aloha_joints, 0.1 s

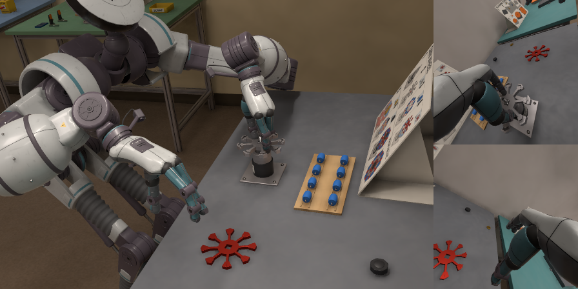R joints 65 85 -11 135 52 -77 55, 641 -417 201, 31 -12 -94, 94 -14 32, 119, tips 21 -14 152, 30 130 154, 6 130 155. L joints 97 36 -49 131 58 -94 40, 614 13 114, 2 -1 -100, -81 59 -2, 28, tips 22 -24 153, 23 -89 155, 9 -55 78. Torso joints 286. Camera 1196 -1034 815, -49 71 -50, 85 51 -13
[1.700, 0.632, -0.853, 2.284, 1.019, -1.643, 0.703, 0.23, 0.022, -0.024, 0.153, 0.023, -0.089, 0.155, 0.009, -0.055, 0.078, 1.137, 1.480, -0.192, 2.358, 0.904, -1.336, 0.958, 1.00, 0.021, -0.014, 0.152, 0.030, 0.130, 0.154, 0.006, 0.130, 0.155, 0.286]

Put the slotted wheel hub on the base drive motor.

[1.695, 0.634, -0.855, 2.285, 1.013, -1.640, 0.701, 0.11, 0.023, -0.037, 0.151, 0.024, -0.076, 0.153, 0.009, -0.055, 0.078, 1.138, 1.480, -0.192, 2.358, 0.904, -1.336, 0.957, 1.00, 0.021, -0.014, 0.152, 0.030, 0.130, 0.154, 0.006, 0.130, 0.155, 0.286]
